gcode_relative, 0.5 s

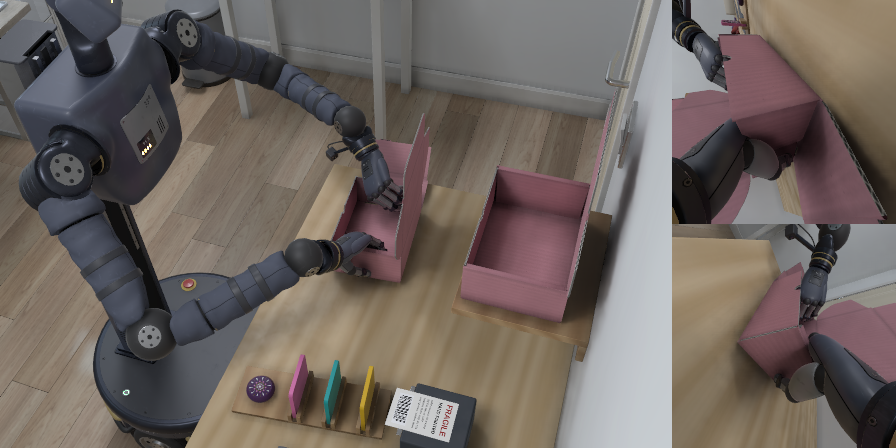R 587 -25 37, 51 12 -85, -3 99 12, 4, tips 18 41 122, 21 59 124, 4 61 124, -12 65 121, -27 67 110. L 598 192 21, 75 11 -65, -10 99 5, 0, tips 13 -38 122, 20 -52 124, 4 -51 123, -12 -49 121, -28 -52 110. Base. Camera 931 -977 1313, -26 62 -74, 94 33 -6

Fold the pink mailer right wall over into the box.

T1 G91 G1 X-0.2 Y-1.4 Z-0.4 A-2.2 B-1.0 C0.1 S0.0
T1 M100 (thumb) -1.1 1.3 0.7
T1 M100 (index) -0.3 -2.8 -1.1
T1 M100 (middle) 0.0 -1.7 0.3
T1 M100 (ring) 0.0 -2.3 0.1
